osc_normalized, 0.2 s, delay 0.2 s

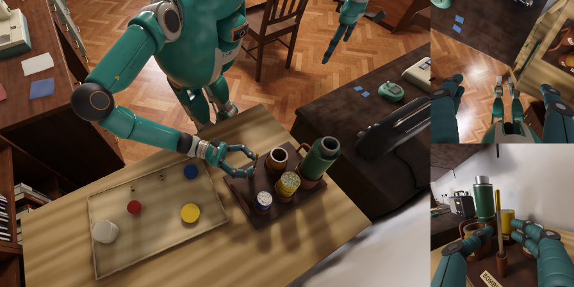R 469 -355 118, 96 29 1, 29 -96 0, 29, tips 0 -23 145, 12 23 147, -12 23 146. L 490 81 292, 0 -1 -100, 0 -100 1, 126, tips 0 75 145, 12 -74 147, -12 -74 147. Base. Camera 588 -661 742, -35 41 -84, 79 61 -3

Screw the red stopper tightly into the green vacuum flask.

[-0.039, -0.128, 0.015, -0.017, 0.067, -0.133, 0.14, 0.000, -0.065, 0.000, 0.000, 0.065, 0.000, 0.000, 0.065, 0.000, 0.000, 0.000, 0.000, 0.000, 0.000, 0.000, -1.00, 0.000, 0.000, 0.000, 0.000, 0.000, 0.000, 0.000, 0.000, 0.000, 0.000, 0.000, 0.000]
